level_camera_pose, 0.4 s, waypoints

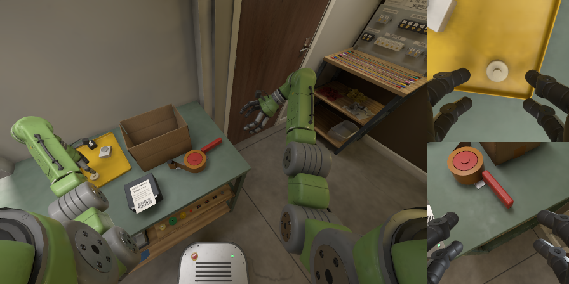R 152 501 508, -64 77 -3, -5 0 100, 85, tips 19 -50 147, 18 50 146, -18 50 146, -18 -50 146. L -565 617 327, 0 100 0, 72 0 -69, 59, tips 18 37 147, 18 -38 147, -18 -38 147, -18 38 147. Base. Head 0 52. Camera 1562, 0 79 61, 100 0 0
R538625377436577497495500600085t500500500i500500500m500500500r500500500 L359654332500600500572500431059t500500500i500500500m500500500r500500500 B500500500 E500500

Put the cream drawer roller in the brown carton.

R538625377436576497495500600085 L359669332500600500572500431044t500492500i500508500m500508500r500492500 E499500
